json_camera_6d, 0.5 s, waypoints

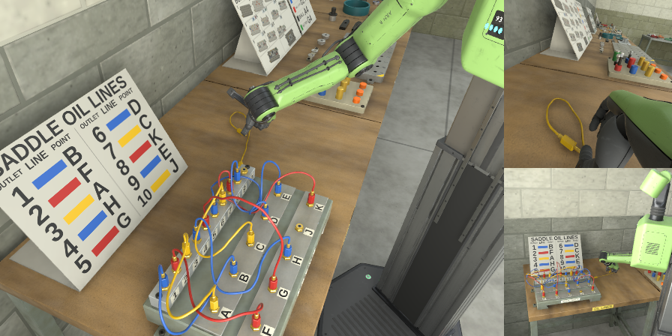R -7 -117 1172, -38 55 74, 53 -53 66, 14, tips 17 27 107, 17 67 107, 6 43 74, -10 40 66. Base. Camera 706, 3 -76 -65
{"arm": {"position": [-0.007, -0.117, 1.172], "rotation": [-0.761, -0.642, 0.090, 0.528, -0.533, 0.662], "gripper": 0.014, "thumb": [0.017, 0.027, 0.107], "index": [0.017, 0.067, 0.107], "middle": [0.006, 0.043, 0.074], "ring": [-0.010, 0.040, 0.066]}, "base": [0.000, 0.000, 0.000]}

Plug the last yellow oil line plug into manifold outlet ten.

{"arm": {"position": [-0.009, -0.106, 1.170], "rotation": [-0.626, -0.749, 0.218, 0.720, -0.448, 0.530], "gripper": 0.014, "thumb": [0.017, 0.026, 0.107], "index": [0.017, 0.068, 0.108], "middle": [0.006, 0.044, 0.073], "ring": [-0.010, 0.040, 0.065]}, "base": [0.000, 0.000, 0.000]}
